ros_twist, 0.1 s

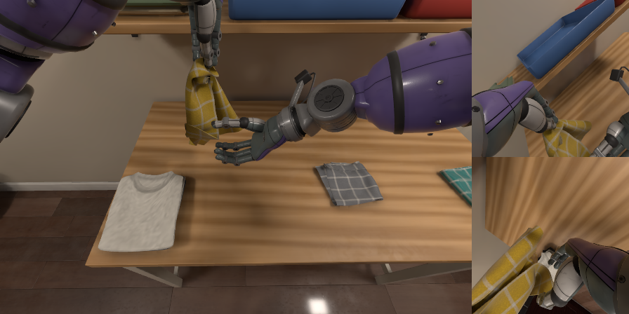R 453 35 1014, 5 100 0, 9 -1 -100, 60, tips 15 10 124, 21 84 125, 4 85 125, -12 85 121. L 516 46 1151, 1 0 -100, -98 21 -1, 0, tips 13 -41 125, 21 -46 124, 4 -53 126, -12 -47 122. Base. Head 0 52. Camera 160 0 1314, 62 0 -78, 0 -100 0

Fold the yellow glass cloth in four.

right_twist: {linear: {x: 0.002, y: 0.050, z: 0.003}, angular: {x: 0.00, y: 0.00, z: 0.00}}
right_gripper: {position: 0.060}
right_thumb: {thumb_x: 0.000, thumb_y: 0.000, thumb_z: 0.000}
right_index: {index_x: 0.000, index_y: 0.000, index_z: 0.000}
right_middle: {middle_x: 0.000, middle_y: 0.000, middle_z: 0.000}
right_ring: {ring_x: 0.000, ring_y: 0.000, ring_z: 0.000}
left_twist: {linear: {x: 0.000, y: 0.000, z: 0.000}, angular: {x: 0.00, y: 0.00, z: 0.00}}
left_gripper: {position: 0.000}
left_thumb: {thumb_x: 0.000, thumb_y: 0.000, thumb_z: 0.000}
left_index: {index_x: 0.000, index_y: 0.000, index_z: 0.000}
left_middle: {middle_x: 0.000, middle_y: 0.000, middle_z: 0.000}
left_ring: {ring_x: 0.000, ring_y: 0.000, ring_z: 0.000}
cmd_vel: {linear: {x: 0.000, y: 0.000}, angular: {z: 0.00}}
head: {pan: 0.00, tilt: 0.00}
